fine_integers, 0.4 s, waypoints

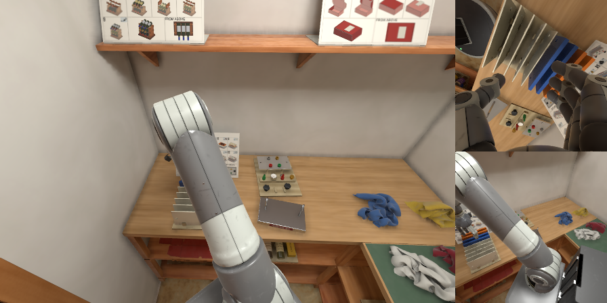R 641 -116 1151, -1 -3 -100, 99 -14 -1, 79, tips 0 -59 176, 30 43 178, 0 43 178, -30 43 178. Base. Head -35 41. Camera 10 109 1852, 62 -43 -66, -57 -82 0
64104,-11650,115070,23590,20484,-457,7892,0,-5901,17576,3034,4321,17806,0,4321,17805,-3034,4321,17805,0,0,0,-6044,7201

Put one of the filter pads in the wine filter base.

65510,-13498,106277,27782,14661,7,4342,0,-4025,17570,3034,2399,17812,0,2399,17812,-3034,2399,17812,16,0,5,-6034,7202
